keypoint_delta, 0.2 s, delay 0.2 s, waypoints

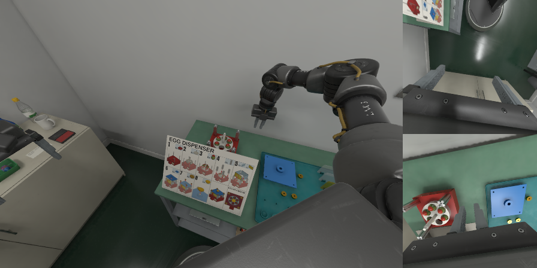R 312 557 585, 0 100 0, 96 0 -28, 20. L -402 315 166, 0 100 0, -39 0 -92, 110. Base. Camera 776, 0 73 69, 100 0 0

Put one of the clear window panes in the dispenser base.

R536507463502499505497499494 L501499499501500501501500501 B500500499
